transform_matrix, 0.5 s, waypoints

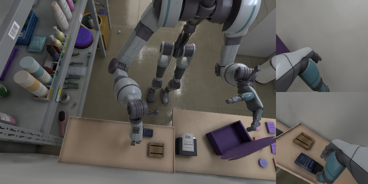R 631 -305 71, -18 1 -98, 98 -8 -18, 56, tips 21 20 153, 30 96 154, 6 96 154. L 570 136 380, 61 -78 15, -79 -61 4, 119, tips 21 13 152, 30 -130 154, 6 -130 154. Base. Camera 760 -348 1045, -37 4 -93, -5 100 6
right matrix: 0.076 0.981 -0.179 0.631 0.997 -0.075 0.010 -0.305 -0.004 -0.179 -0.984 0.071; gripper: 0.056; thumb: 0.021 0.020 0.153; index: 0.030 0.096 0.154; middle: 0.006 0.096 0.154
left matrix: -0.059 -0.788 0.612 0.570 0.139 -0.614 -0.777 0.136 0.988 0.039 0.146 0.380; gripper: 0.119; thumb: 0.021 0.013 0.152; index: 0.030 -0.130 0.154; middle: 0.006 -0.130 0.154
base: 0.000 0.000 0.000

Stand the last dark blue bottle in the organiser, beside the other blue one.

right matrix: 0.075 0.981 -0.177 0.624 0.997 -0.075 0.010 -0.303 -0.003 -0.178 -0.984 0.028; middle: 0.006 0.097 0.154
left matrix: -0.060 -0.788 0.612 0.570 0.140 -0.614 -0.777 0.136 0.988 0.039 0.147 0.380
